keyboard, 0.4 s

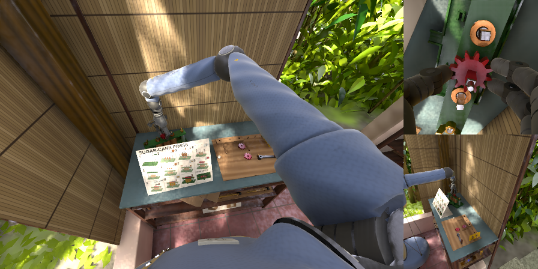R -268 694 670, 1 100 1, -68 0 74, 50, tips 0 -37 176, 15 36 178, -15 35 178. Base. Head -13 46. Camera 867, 0 72 69, 100 0 0

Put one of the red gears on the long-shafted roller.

> f5 x15 thumb 0 -5 2 index 0 3 1 middle 0 4 0
